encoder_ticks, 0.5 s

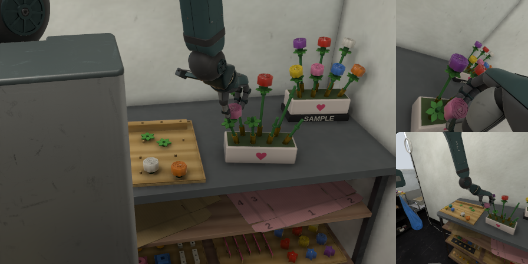R joints 50 59 109 -37 4, 442 -432 186, 17 -14 -98, 58 -79 21, 33, tips 15 23 124, 24 71 125, 7 71 125. Torso joints 936. Base. Camera -433 -96 669, 83 -23 -51, -26 -97 2
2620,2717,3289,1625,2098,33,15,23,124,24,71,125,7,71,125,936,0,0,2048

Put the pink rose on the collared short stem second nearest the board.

2655,2749,3203,1657,2103,19,16,37,121,23,64,124,6,63,123,936,0,0,2048
